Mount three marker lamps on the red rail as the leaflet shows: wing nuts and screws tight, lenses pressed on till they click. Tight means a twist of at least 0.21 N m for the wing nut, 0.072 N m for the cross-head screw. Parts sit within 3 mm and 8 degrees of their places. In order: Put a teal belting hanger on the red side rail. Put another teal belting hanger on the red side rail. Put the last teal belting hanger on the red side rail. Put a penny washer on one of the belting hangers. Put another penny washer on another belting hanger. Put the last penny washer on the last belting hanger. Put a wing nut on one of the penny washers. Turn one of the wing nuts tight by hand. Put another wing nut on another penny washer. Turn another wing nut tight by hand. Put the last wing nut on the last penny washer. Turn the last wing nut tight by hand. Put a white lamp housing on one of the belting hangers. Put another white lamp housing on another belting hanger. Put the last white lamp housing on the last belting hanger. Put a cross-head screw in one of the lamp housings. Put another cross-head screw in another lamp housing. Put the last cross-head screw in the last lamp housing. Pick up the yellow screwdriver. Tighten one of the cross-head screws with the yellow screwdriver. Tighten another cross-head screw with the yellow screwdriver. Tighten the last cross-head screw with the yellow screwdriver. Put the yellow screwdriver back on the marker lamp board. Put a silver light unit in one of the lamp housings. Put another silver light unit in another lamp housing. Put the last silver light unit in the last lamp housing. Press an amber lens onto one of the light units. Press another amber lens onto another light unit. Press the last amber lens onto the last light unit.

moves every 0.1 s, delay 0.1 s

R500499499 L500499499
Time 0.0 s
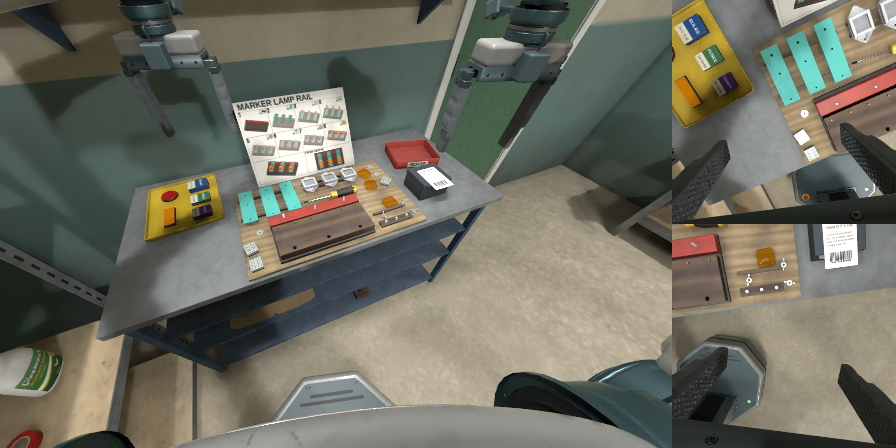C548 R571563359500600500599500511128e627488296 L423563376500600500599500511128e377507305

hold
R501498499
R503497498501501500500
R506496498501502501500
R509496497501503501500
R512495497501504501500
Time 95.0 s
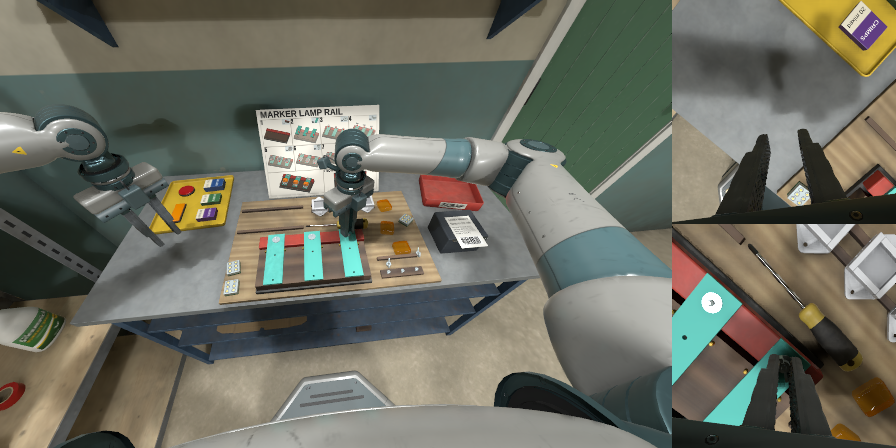C548 R508630356500600501587500549012e592566343 L395611337500600500553500585033e343530271

R502499499500454500500
R501499499500437500500e500493501
R501500499500433500500
R501500499500433499500
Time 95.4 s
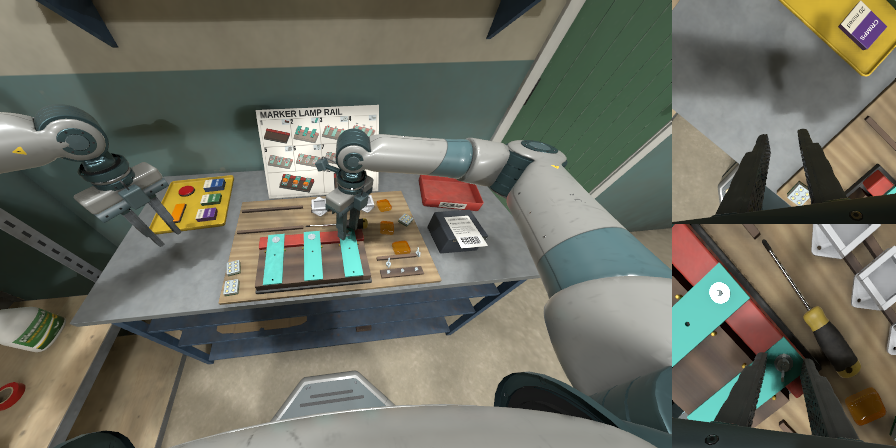C548 R508630356500600500550500586040e592565344 L395611337500600500553500585033e343530272

R500499499500433499500
R500499499500433500500e499493501
R501499499500433500500
R502499499500433500500
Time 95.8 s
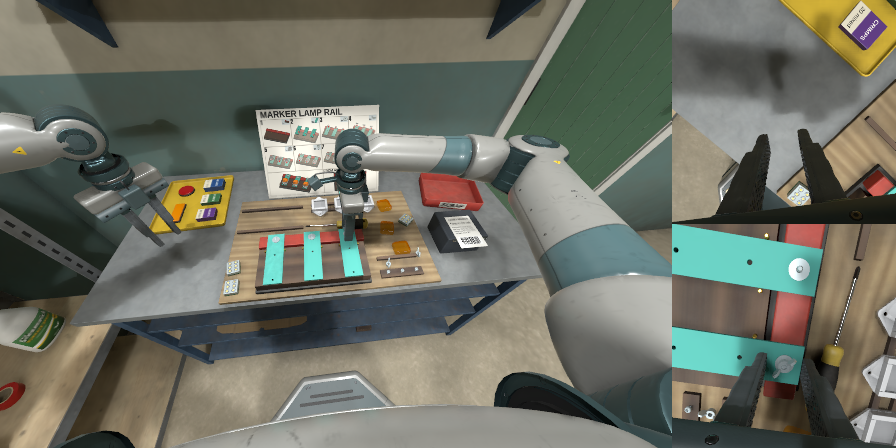C548 R508630356500600500478500598040e592563344 L395611337500600500553500585033e343530271

R501499499501433500500
R500499499500433500500
R501499499500433500500
R501499499500433500500e499494501
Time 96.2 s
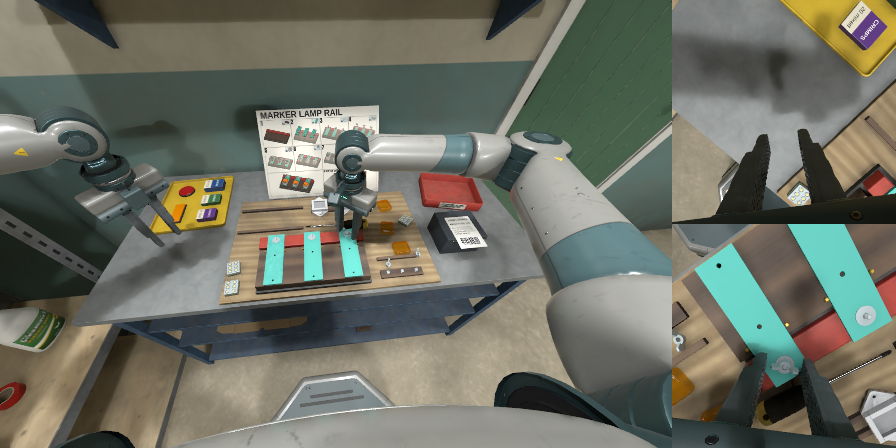C548 R508631356500600500412500548040e592562344 L395611337500600500553500585033e343531272

R501499499500438501469
R501499499500476501500
R501499499500521500500
R501499500501553500500
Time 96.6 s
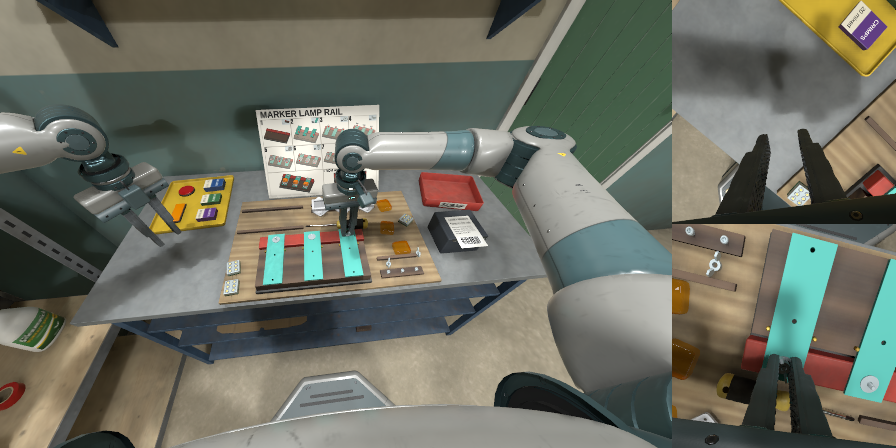C548 R508630356500600500402500480012e592559344 L395611337500600500553500585033e343530271

R501499500501565500500e500502500
R501499500500567500500
R502499500500568500500
R502499500500567500500
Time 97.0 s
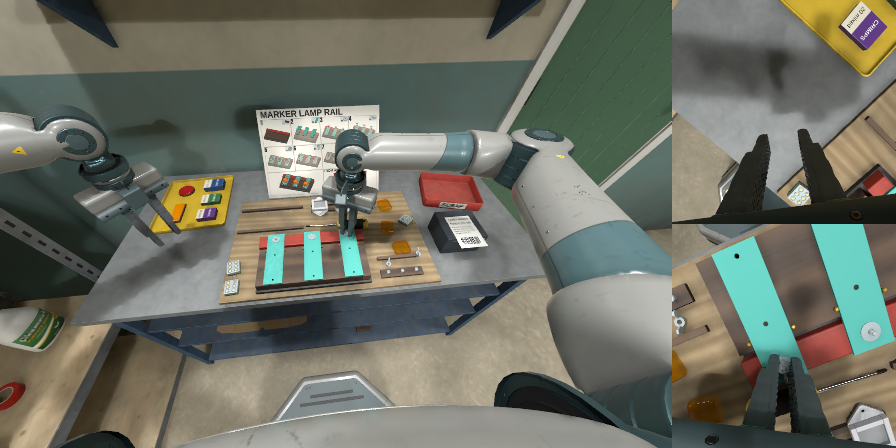C548 R508630356500600500414500551012e592561344 L395611337500600500553500585033e343530272

R502499500500567500500
R502499500500567500500
R502499499500568500500e498504500
R502499499500568500500
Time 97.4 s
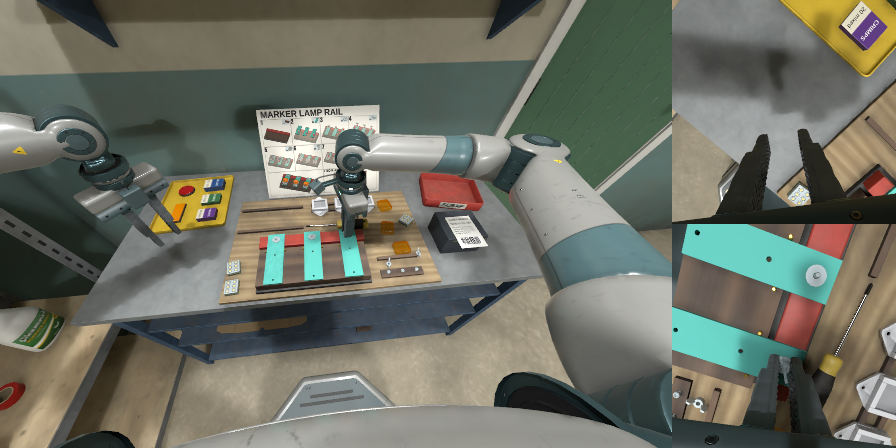C548 R507630356500600500493500600012e592564344 L395611337500600500553500585033e343530272

R502499499500567500500
R502499499500567500500
R502499498499567500500
R502499498499553500528
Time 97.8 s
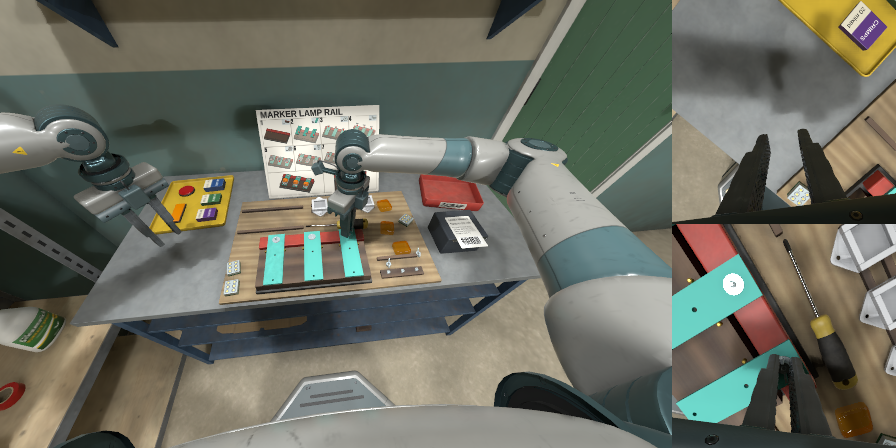C548 R508630356500600501571500571012e592566344 L395611337500600500553500585033e343530271

R502499498500510500500e501499500
R501499499500468500500
R501499499500442500500
R501500499500434500500
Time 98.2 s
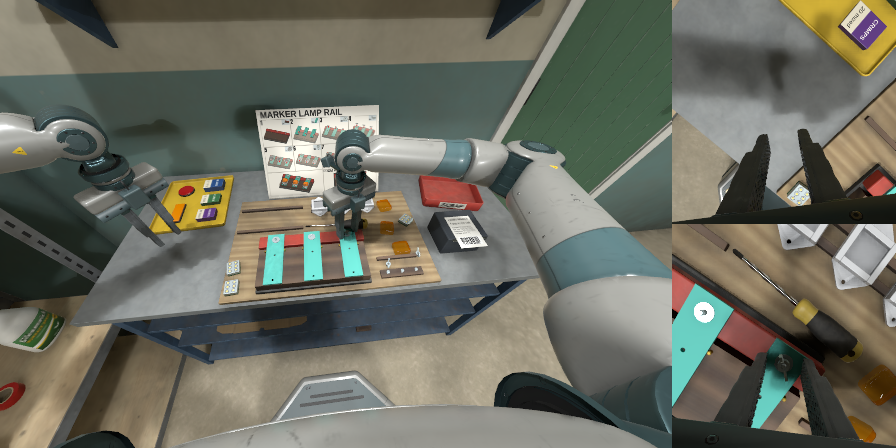C548 R508630356500600501580500560040e592566344 L395611337500600500553500585033e343530272

R501499499500433500500
R501499499500433500500
R501499499500433500500e500493501
R501499499500433500500
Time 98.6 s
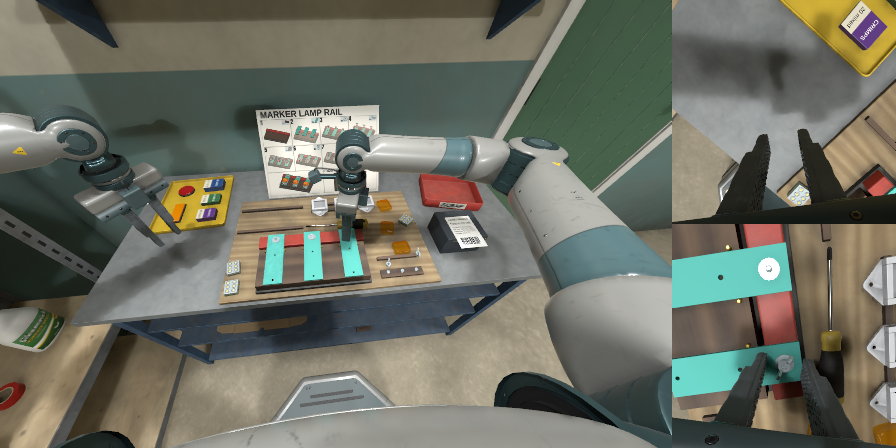C548 R508630356500600500508500600040e592564344 L395611337500600500553500585033e343531271

R501499500501433500500
R501499499501433500500
R501499499500433500500
R501499499500433500500e499493501
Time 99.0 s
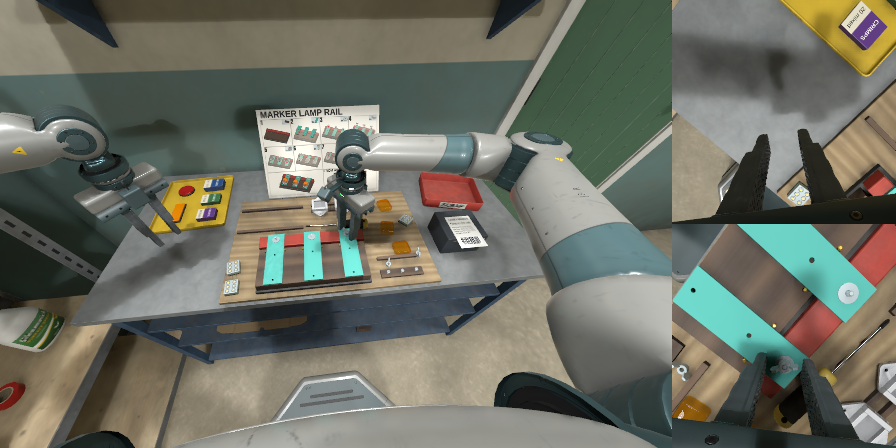C548 R508630356500600500430500572040e592562344 L395611337500600500553500585033e343530271

R500499500500433500500
R501499499500433500500
R501499499500445500500
R501499499500468500500
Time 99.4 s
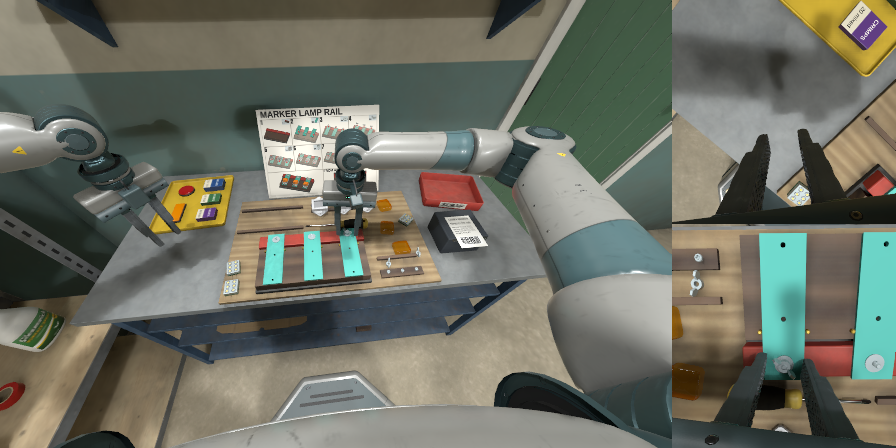C548 R508630356500600500400500494040e592559345 L395611337500600500553500585033e343530271

hold
hold
hold
R501499499500524501469
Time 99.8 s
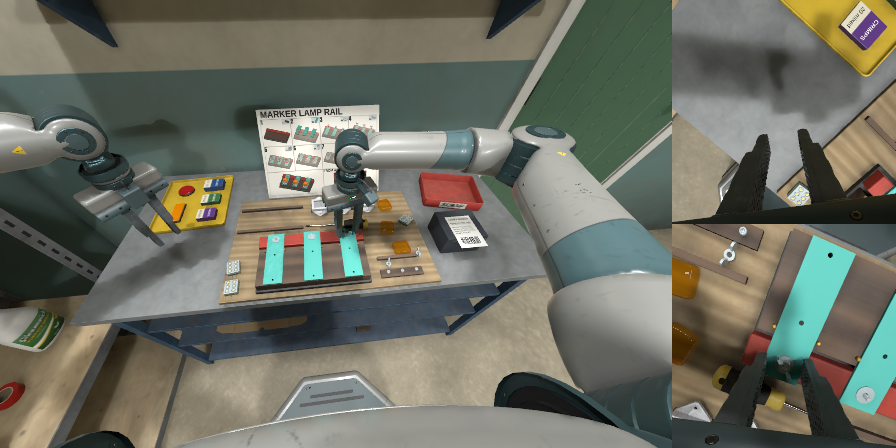C548 R508630356501600500406500467040e592559345 L395611337500600500553500585033e343530271

R501499499500548501500e499501500
R501500499500563500500
R501500500500566500500
R501500500500567500500
